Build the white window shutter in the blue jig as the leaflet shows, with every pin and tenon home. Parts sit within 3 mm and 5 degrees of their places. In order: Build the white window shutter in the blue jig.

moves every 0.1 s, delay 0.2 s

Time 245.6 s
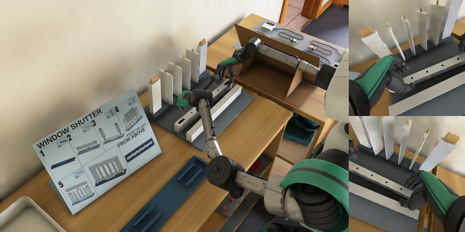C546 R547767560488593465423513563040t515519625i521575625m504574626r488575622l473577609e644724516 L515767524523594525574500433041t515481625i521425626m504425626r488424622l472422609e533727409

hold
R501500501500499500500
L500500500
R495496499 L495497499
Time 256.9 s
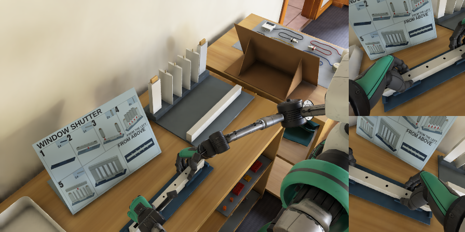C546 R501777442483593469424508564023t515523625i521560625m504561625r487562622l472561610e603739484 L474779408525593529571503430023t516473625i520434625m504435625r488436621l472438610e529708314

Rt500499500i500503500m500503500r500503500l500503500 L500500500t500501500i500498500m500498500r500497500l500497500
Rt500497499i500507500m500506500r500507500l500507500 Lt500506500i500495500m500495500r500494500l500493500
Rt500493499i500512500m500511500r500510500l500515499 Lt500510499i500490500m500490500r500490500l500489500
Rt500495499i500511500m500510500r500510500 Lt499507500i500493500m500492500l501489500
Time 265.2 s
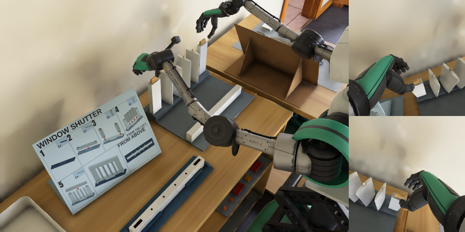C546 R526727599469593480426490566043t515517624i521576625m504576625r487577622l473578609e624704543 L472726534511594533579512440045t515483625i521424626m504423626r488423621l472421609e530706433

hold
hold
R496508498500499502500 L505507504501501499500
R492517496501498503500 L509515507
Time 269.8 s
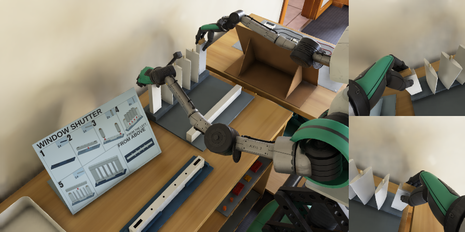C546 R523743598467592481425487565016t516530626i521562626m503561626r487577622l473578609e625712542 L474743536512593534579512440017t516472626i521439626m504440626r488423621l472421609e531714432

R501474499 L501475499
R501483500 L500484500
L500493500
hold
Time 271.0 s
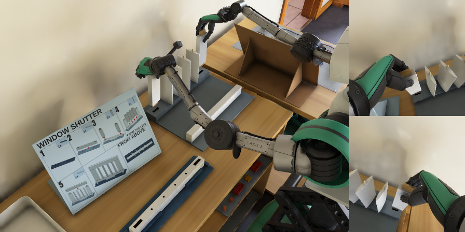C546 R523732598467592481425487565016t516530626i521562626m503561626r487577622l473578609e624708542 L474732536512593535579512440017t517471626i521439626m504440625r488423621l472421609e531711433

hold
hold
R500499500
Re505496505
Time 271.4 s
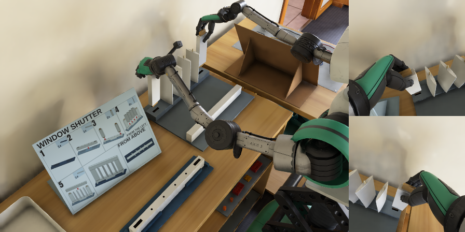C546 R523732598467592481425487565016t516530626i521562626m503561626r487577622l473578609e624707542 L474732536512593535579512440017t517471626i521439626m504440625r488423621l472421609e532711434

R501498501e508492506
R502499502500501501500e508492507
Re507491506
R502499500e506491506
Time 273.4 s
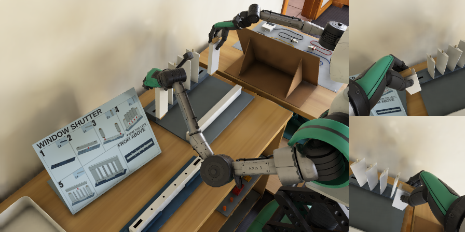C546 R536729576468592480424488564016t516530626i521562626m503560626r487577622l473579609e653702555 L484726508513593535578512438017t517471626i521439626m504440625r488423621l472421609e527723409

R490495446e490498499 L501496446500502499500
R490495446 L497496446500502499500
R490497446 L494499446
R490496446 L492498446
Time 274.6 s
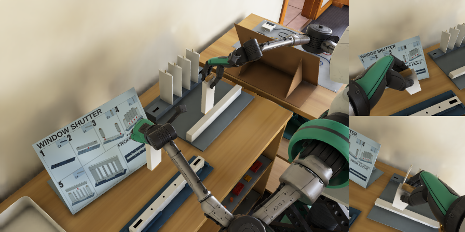C546 R526727508470593478423489563016t516530626i521562626m503560626r487577622l473579609e634701549 L476725443516593534576510436017t517471626i521439626m504440625r488423621l472421609e538717356

R490504446e466499476 L487503448
R490504446e467499474 L487504448499501499500
R490504447e468499471 L488505449
R491504449e470499469 L489505451
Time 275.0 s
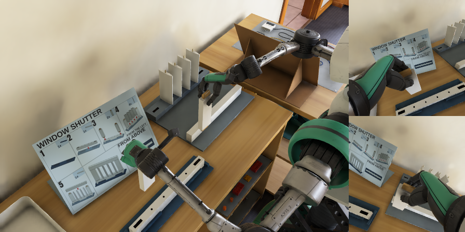C546 R522728486470593478423490562016t516530626i521562626m503560626r487577622l473579609e620701541 L470726422516593534576510436017t517471626i521439626m504440625r488423621l472421609e544720351

R492504451501500501500e473500469 L490506454
R493504458e478500472 L491507460
R494503468e484500477 L493507469
R497501483 L496504482
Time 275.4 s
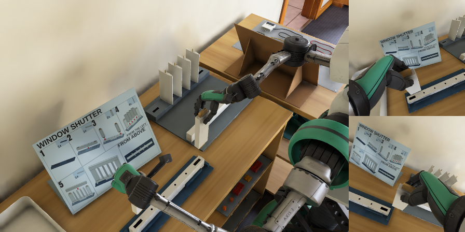C546 R519730465470593478423490562016t516530626i521562626m503560626r487577622l473579609e608701528 L465729402517593533575510435017t517471626i521439626m504440625r488423621l472421609e546722349

R500500494
L501499500500500500500
hold
R500499499
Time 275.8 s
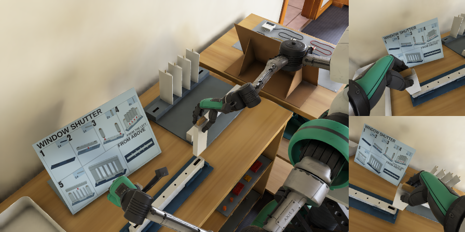C546 R517731458470593478423490562016t516530626i521562626m503560626r487577622l473579609e603701522 L463731396517593533575509435017t517471626i521439626m504440625r488423621l472421609e547722349

R499498495498498501500e499497500 L499501500
R497497491497497501500e499494499 L498503501500501499500
R497500490497497501500e498494498 L498504501
R497502490497498501500e498495497 L498503501
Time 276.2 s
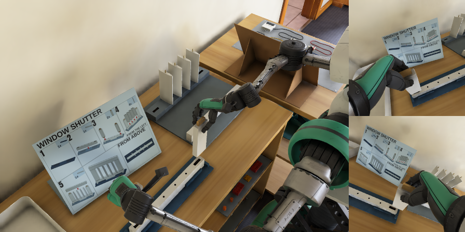C546 R517730457470592476422490561016t516530626i521562626m503560626r487577622l473579609e603701522 L463731396517593533575509435017t517471626i521439626m504440625r488423621l472421609e547722349

R498504494e499498499
hold
hold
hold
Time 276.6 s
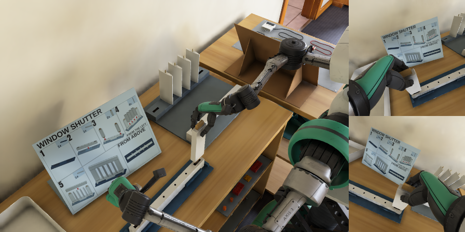C546 R516731454470591472420492560016t516530626i521562626m503560626r487577622l473579609e602699521 L463732396518593533575509434017t517471626i521439626m504440625r488423621l472421609e546722349

L501500500
R501499500
R501501500 L500502500
R501504500e500497500 L500505500
R500506500e500494501 L500507500
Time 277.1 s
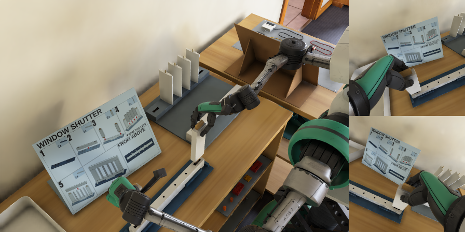C546 R516731454470591472420492560016t516530626i521562626m503560626r487577622l473579609e602699521 L463733396518593533575509434017t517471626i521439626m504440625r488423621l472421609e546722349

R500506500e500493501 L500507500
R500507500e500496500 L500508500
R500508500e501500501 L500508500
R501510500e501504501 L501510500
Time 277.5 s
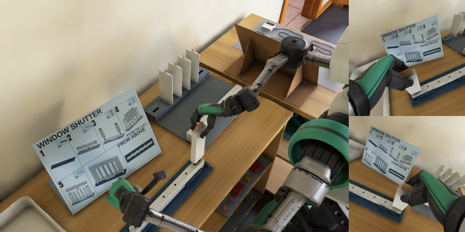C546 R516733453470591472420492560016t516530626i521562626m503560626r487577622l473579609e602697521 L463735396518593533575509434017t517471626i521439626m504440625r488423621l472421609e547723350

R501513500e501506501 L501513500
R500510500 L500510500
hold
R501500500
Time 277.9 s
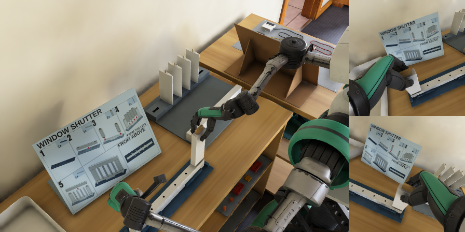C546 R516738453470591472420492560016t516530626i521562626m503560626r487577622l473579609e602698521 L463740396518593533575509434017t517471626i521439626m504440625r488423621l472421609e548725350

L501501500
hold
Lt495516499i500493500m500492499
Lt495519498i499493500m501493499
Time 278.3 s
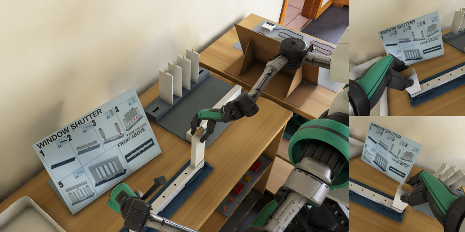C546 R516740453470591472420492560016t516530626i521562626m503560626r487577622l473579609e602699521 L463741396518593533575509434016t517471626i521439626m504440625r488423621l472421609e548726350

Lt496521498i498493500m501493499
L500500500t498511498i500492499m500491500
Lt499498500i501492500m499489501
Lt500492500i501493500
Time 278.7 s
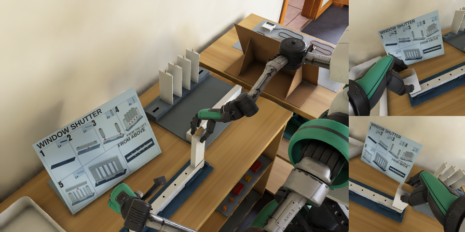C546 R516740453470591472420492560016t516530626i521562626m503560626r487577622l473579609e602699521 L463741396518593533575509434040t512488624i520433626m505434624r488423621l472421609e548726350

R500500500 Lt500492501m500496501
Lt500495500
hold
hold
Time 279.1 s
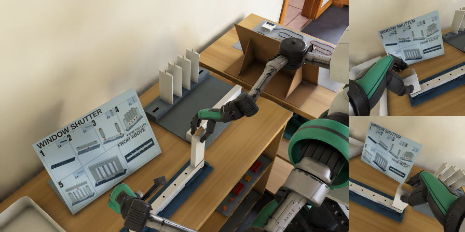C546 R516740453470591472420492560016t516530626i521562626m503560626r487577622l473579609e602699521 L463741396518593533575509434046t512485624i521424626m504423625r488423621l472421609e548726350

Rt495484499i500508500m500508499
Rt495482499i499507500m500507499
Rt496480498i499507499m501507498
Rt498488498i500508500m500509500
Rt499500499i501509500m500510501
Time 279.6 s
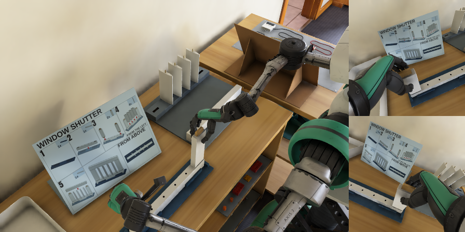C546 R516740453470591472420492560031t513520625i521566626m503565625r487577622l473579609e602699521 L463741396518593533575509434044t512483624i521424626m504423625r488423621l472421609e548726350

Rt500506500i501506500
Rt500507501m501503501
Rt500505500
hold
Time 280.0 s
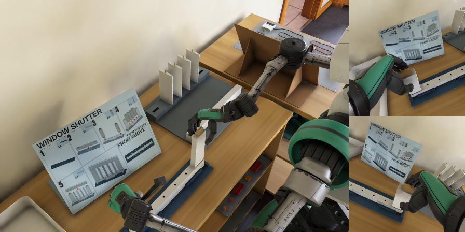C546 R516740453470591472420492560048t511512624i521576626m503576625r487577622l473579609e602699521 L463741396518593533575509434044t512483624i521424626m504423625r488423621l472421609e548726350

hold
R500485500t504505501i500494500m500495500r500495500l500494500 L500488500
R500471501 L501475500
R502461503501499500500t503505500m500495500r500495500 L502467502
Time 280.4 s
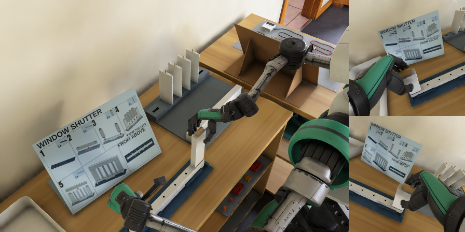C546 R516739453470591472420492560043t511517624i521576626m504576626r487576622l473578609e602699521 L463741396518593533575509434044t512483624i521424626m504423625r488423621l472421609e548726350

R504461507502497500500t501504499i500497499e503479505 L503467504
R506464515505495499500t500502500i500499500 L506468510500499500500
R509471524507493499500m500499500 L509469516500498501500
R513482535508492498500 L513472524501498502500
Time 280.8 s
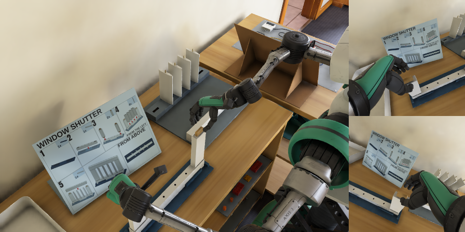C546 R517724456471592474419490557031t515524624i521569625m504571626r487571622l473573609e603692522 L463728397518593533575509434044t512483624i521424626m504423625r488423621l472421609e546721349

R516490544509491498500 L517477531
R518498549510491498500e531496533 L520483536501498502500
R519502550510491498500e534497532 L521488539501498502500
R519507550509491497500e536500530 L522493540502498502500
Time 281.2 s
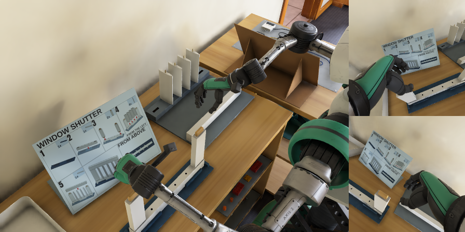C546 R522718471474595483412485546031t515524625i521570626m504570625r487570622l473573609e611688532 L469718408515593534576511436044t512483624i521424626m504423625r488423621l472421609e545720349

R519508550509491498500e538503528 L522496540502498502500
R518509550509491498500e539504525 L523498541
R519510549508492498500e538506521 L523499542501499502500
R519511549508492498500e539504518 L523499541501498502500
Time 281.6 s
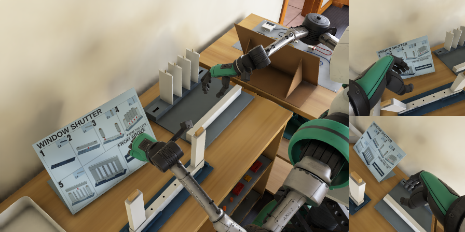C546 R530720492477597494407480532031t515524625i521570626m504570625r487570622l473573609e626688545 L478715424511593536578515439044t512483624i521424626m504423625r488423621l472421609e546722350

R519512549509492498500 L522501540502498502500
R518510549509492498500 L521501539502498502500
R518510546508492498500 L520502536e493484499
R515509539506494498500 L517501531501499501500e493482498
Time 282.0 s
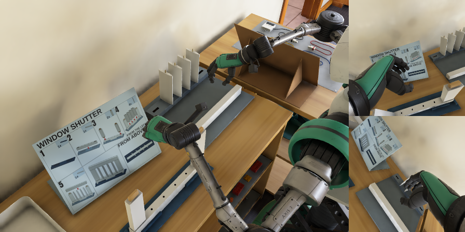C546 R537725513479598504404479518031t515524625i521570626m504570625r487570622l473573609e642689552 L488715441508592537579517441044t512483624i521424626m504423625r488423621l472421609e545720350

R512507530505495499500 L513501524501499501500e494483499
R507503517 L507500513501499501500e497490499
L502500504
hold
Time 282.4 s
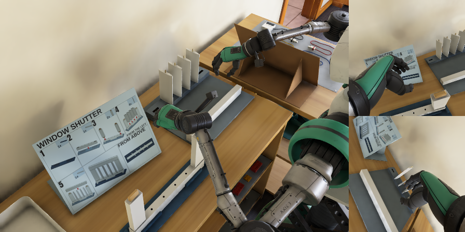C546 R543728529480597511403479508031t515524625i521570626m504570625r487570622l473573609e655691555 L494716453506592538580519443044t512483624i521424626m504423625r488423621l472421609e542713349

hold
R500500500
hold
hold
R500500501
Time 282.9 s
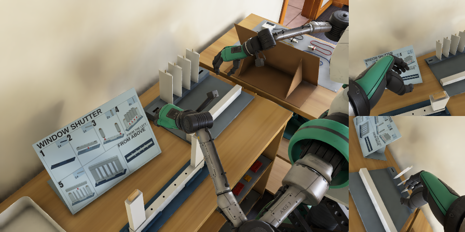C546 R543728529480597512403479508031t515524625i521570626m504570625r487570622l473573609e656692556 L494716454505592539580519443044t512483624i521424626m504423625r488423621l472421609e542712349

hold
R500500500
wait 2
B500500503
B501501513
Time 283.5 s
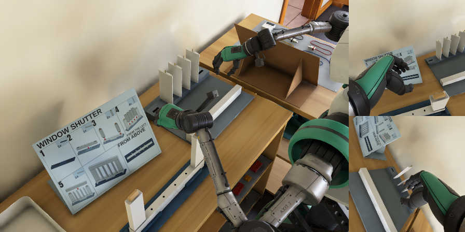C546 R543729530480597512403479508031t515524625i521570626m504570625r487570622l473573609e656692556 L494716454505592539580519443044t512483624i521424626m504423625r488423621l472421609e542712349

B501503528
B501505543
B502506555
B503507565
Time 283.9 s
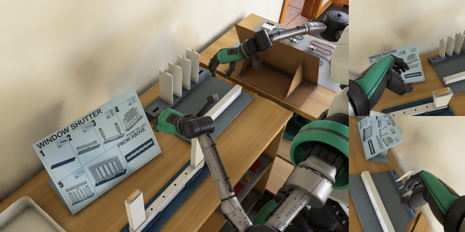C546 R537729524479597510402479503031t515524625i521570626m504570625r487570622l473573609e651692556 L493716446503592539583519447044t512483624i521424626m504423625r488423621l472421609e544712345

B502508572
B502509575
B502508576
B503508573
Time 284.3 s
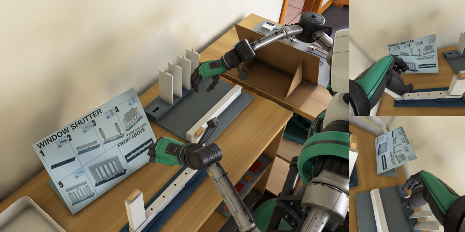C546 R519729501478597506404479484031t515524625i521570626m504570625r487570622l473573609e626692554 L490716416496592539591519464044t512483624i521424626m504423625r488423621l472421609e559712328

B502507567
B502506557
B502505546
R501499501500500500500 B502504532
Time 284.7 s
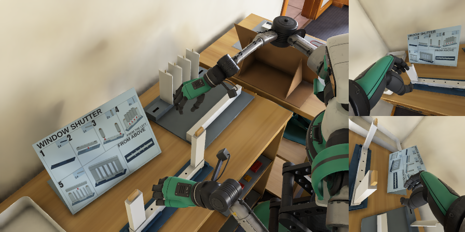C546 R505729473477597502409479465031t515524625i521570626m504570625r487570622l473573609e598692547 L494716384488592537597519483044t512483624i521424626m504423625r488423621l472421609e580712312

B500502516
hold
hold
hold
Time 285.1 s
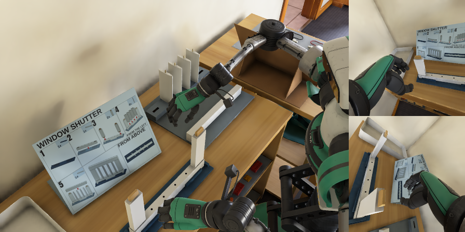C546 R501729462477597500412479458031t515524625i521570626m504570625r487570622l473573609e586692542 L497716372485592536598519491044t512483624i521424626m504423625r488423621l472421609e590712306

hold
hold
hold
hold
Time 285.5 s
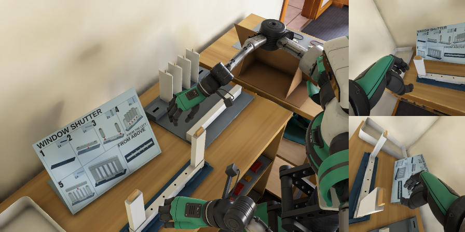C546 R501729463477597500412479458031t515524625i521570626m504570625r487570622l473573609e586692542 L497716373485592536598519491044t512483624i521424626m504423625r488423621l472421609e591712306

R498500515502498501500
R495500530505495502500
R493499543508492502500
R493499549509491503500 L500499501
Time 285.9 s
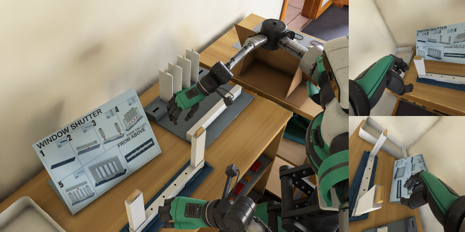C546 R500729466476597502413479456031t515524625i521570626m504570625r487570622l473573609e587692542 L497716373485592536598519491044t512483624i521424626m504423625r488423621l472421609e590712306

R492499552509491503500
R492500553509491503500e521498511 L499500500
R492500553509491503500 L499500500
R492500554510491503500
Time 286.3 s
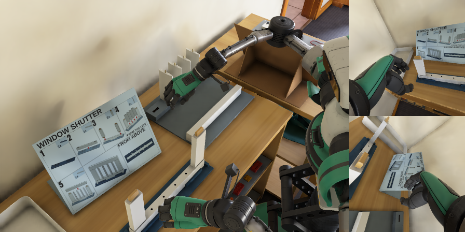C546 R497729484471595510419481445031t515524625i521570626m504570625r487570622l473573609e596692548 L497716373485592536598519490044t512483624i521424626m504423625r488423621l472421609e590712306

R492501554510491503500 L500499500
R492500553510490504500
R492500553510490503500
R492501553510491503500
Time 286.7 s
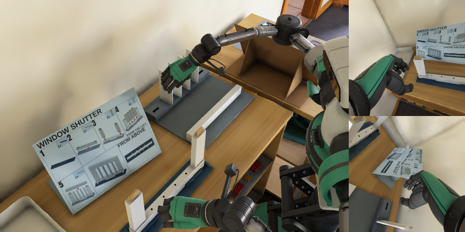C546 R492728509463591520428486432031t515524625i521570626m504570625r487570622l473573609e603692551 L497716373485592536598519490044t512483624i521424626m504423625r488423621l472421609e590711306

R492501552509491503500
R492501548509491503500e500500500 L499500500
R493501540507493503500 L499499500500501500500
R494500531506495502500
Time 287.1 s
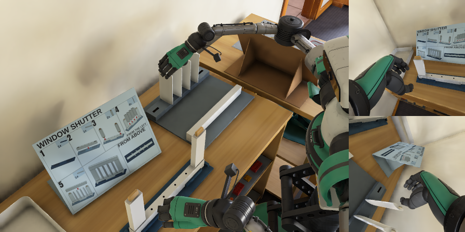C546 R488729532456586527438493422031t515524625i521570626m504570625r487570622l473573609e606694552 L497716373485592536598519490044t512483624i521424626m504423625r488423621l472421609e590711306

R497501517504497501500 L500500500
R499500506
hold
hold
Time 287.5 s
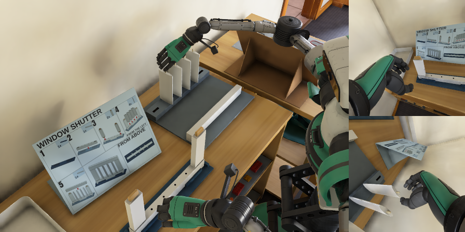C546 R486729543452583530443497418031t515524625i521570626m504570625r487570622l473573609e604694552 L497716373486592536598519490044t512483624i521424626m504423625r488423621l472421609e590710306

hold
hold
R500499499
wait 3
R499510499
R498521498
R498526499499499500500
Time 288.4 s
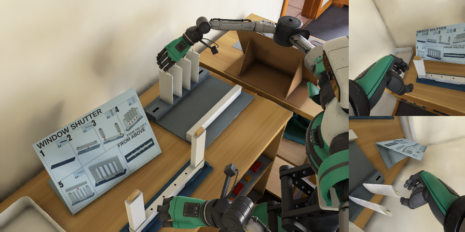C546 R486729543452582531443497418031t515524625i521570626m504570625r487570622l473573609e604694552 L497716373486592536598519490044t512483624i521424626m504423625r488423621l472421609e590710306

R499525500
R500522500500500500500
R500518500
R500510500
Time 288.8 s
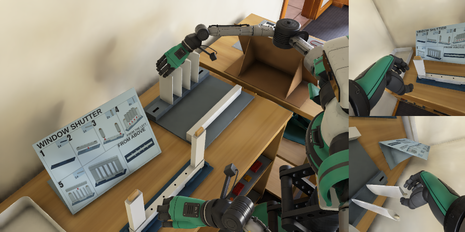C546 R485737542452583529444497417031t515524625i521570626m504570625r487570622l473573609e604697552 L497716373486592536598519490044t512483624i521424626m504423625r488423621l472421609e590710306

hold
hold
hold
Rt502515499i500493500m499493501
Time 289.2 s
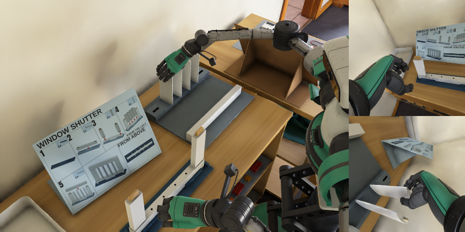C546 R485743542452583530443497418031t515524625i521570626m504570625r487570622l473573609e604699551 L497716373486592536598519490044t512483624i521424626m504423625r488423621l472421609e590710306

hold
Rt501512500i500493500m500493501
Ri500493500m501491499
Ri500493500m501491499
Rt500505499i500493500m500490498
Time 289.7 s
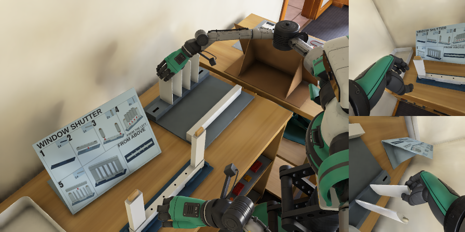C546 R485743542452583530443497418011t516537624i521563626m503563627r487570622l473573609e604699551 L497716373486592536598519490044t512483624i521424626m504423625r488423621l472421609e590710306

Rt500510497i500493499m500489496
Rt499512496i499490498
Rt498513495
Rt498515494
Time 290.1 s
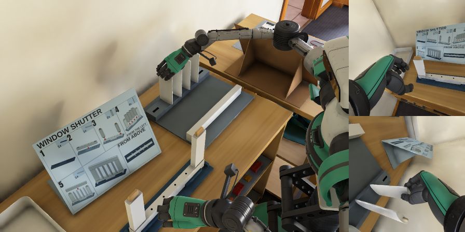C546 R485743542452583530443497418008t516535626i522558627m504557627r487570622l473573609e604699551 L497716373486592536598519490044t512483624i521424626m504423625r488423621l472421609e590710306

Rt498519493i500492497
hold
R500499500
R500495500
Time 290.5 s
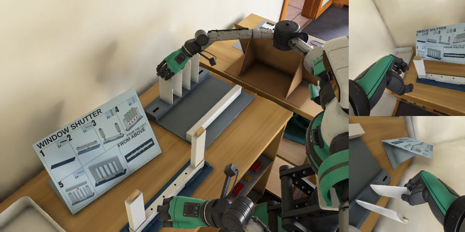C546 R485743542452583530443497418007t515534625i521557627m503556627r487570622l473573609e604699551 L497716373486592536598519490044t512483624i521424626m504423625r488423621l472421609e590710306

R500490500
R501483500
R501479499
R500475499e500490500
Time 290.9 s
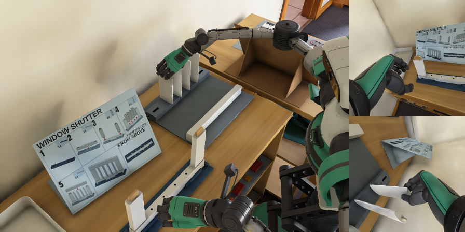C546 R485742542452583530443497418007t515535625i522557627m503556627r487570622l473573609e604698551 L497716373486592536598519490044t512483624i521424626m504423625r488423621l472421609e590710306

R500476500
R500484500
R500494500
hold
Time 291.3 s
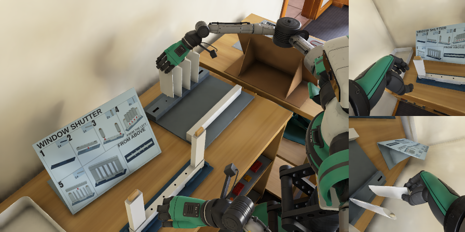C546 R485732542452582530444497418007t515535625i522557627m503557627r487570622l473573609e604695552 L497716373486592536598519490044t512483624i521424626m504423625r488423621l472421609e590710306

hold
R502498485500498500500
R504497468500496500500
R506496454500495500500
